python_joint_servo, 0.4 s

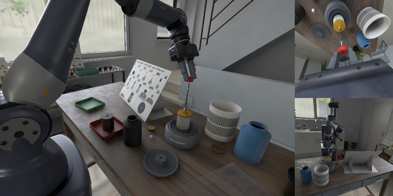R joints -5 39 59 -28 88 -76, 583 -54 291, -5 -48 -88, 99 -10 0, 31. Torso joints 570. Base. Camera 104 -372 438, 59 70 -40, 77 -64 3
arm.servo_j([-0.096, 0.688, 1.028, -0.488, 1.539, -1.329])
arm.gripper.move(0.031)
torso.move(0.570)
base.move(0.000, 0.000, 0.000)

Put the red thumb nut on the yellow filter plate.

arm.servo_j([-0.092, 0.692, 1.049, -0.489, 1.516, -1.320])
arm.gripper.move(0.000)
